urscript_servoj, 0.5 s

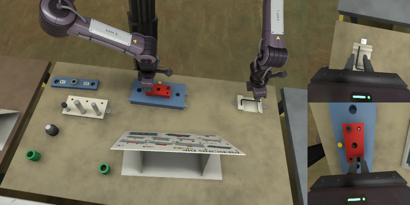R joints 79 28 -116 100 -60 -15 -88, 393 -104 78, 0 0 -100, 93 -38 0, 11. L joints 67 36 -95 57 -65 -25 1, 575 364 69, 11 32 -94, 94 -34 0, 26. Torso joints 915. Base. Camera 888 -228 902, -45 13 -89, 29 96 -1
servoj([1.3755, 0.4869, -2.0329, 1.7392, -1.0463, -0.2667, -1.5289]) # right
rq_move(231) # right
servoj([1.1780, 0.6313, -1.6602, 0.9997, -1.1307, -0.4424, 0.0108]) # left
rq_move(194) # left
set_torso([0.915])
set_base([0.000, 0.000, 0.0000])

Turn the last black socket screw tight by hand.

servoj([1.2231, 0.5410, -1.8354, 1.7219, -1.1702, -0.3680, -0.5336]) # right
rq_move(254) # right
servoj([1.1782, 0.6343, -1.6599, 1.0051, -1.1312, -0.4440, 0.0131]) # left
